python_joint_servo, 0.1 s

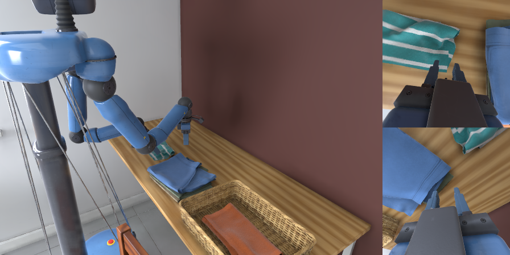R joints -22 26 92 2 -113 -128, 545 -14 155, 5 6 -100, 48 88 8, 39. L joints -25 -16 121 -14 -80 21, 417 120 64, 47 5 -88, -3 -100 -7, 36. Torso joints 690. Base. Camera -108 -1175 805, 47 79 -39, 86 -51 0
right.servo_j([-0.391, 0.451, 1.600, 0.043, -1.978, -2.232])
right.gripper.move(0.039)
left.servo_j([-0.431, -0.272, 2.104, -0.247, -1.403, 0.367])
left.gripper.move(0.036)
torso.move(0.690)
base.move(0.000, 0.000, 0.000)

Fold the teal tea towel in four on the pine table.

right.servo_j([-0.448, 0.478, 1.527, 0.055, -1.946, -2.307])
left.servo_j([-0.434, -0.272, 2.091, -0.252, -1.393, 0.381])
